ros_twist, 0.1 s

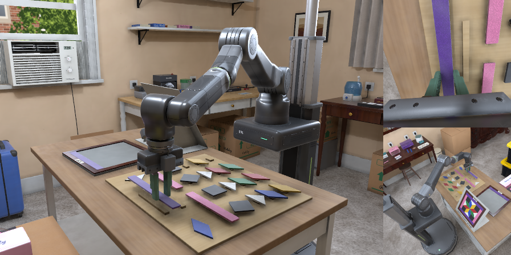R 766 222 51, 0 -1 -100, -100 -1 0, 25. Base. Camera 1174 888 428, -59 -77 -25, -80 60 0

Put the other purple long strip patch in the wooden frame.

twist: {linear: {x: -0.083, y: -0.203, z: 0.045}, angular: {x: 0.00, y: -0.01, z: 0.05}}
gripper: {position: 0.019}
cmd_vel: {linear: {x: 0.000, y: 0.000}, angular: {z: 0.00}}
